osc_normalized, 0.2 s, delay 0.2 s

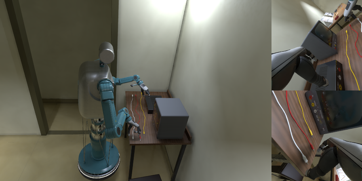R 282 -302 47, -11 -46 -88, 97 -23 -1, 46, tips 15 3 124, 15 84 118, 6 44 75. L 519 100 165, 30 -21 -93, -39 86 -32, 47, tips 15 -3 126, 16 -86 121, 6 -44 75. Base. Camera -92 -1327 1149, 28 81 -51, 96 -27 8

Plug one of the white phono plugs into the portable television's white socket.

[-0.005, 0.000, -0.008, 0.000, 0.000, -0.007, 0.53, 0.009, 0.042, -0.020, 0.002, -0.026, 0.004, 0.000, 0.000, 0.000, 0.106, -0.154, -0.067, -0.027, 0.010, -0.004, 0.41, 0.000, -0.062, -0.092, 0.002, 0.044, -0.001, 0.000, 0.000, 0.000, 0.000, 0.000, 0.000]
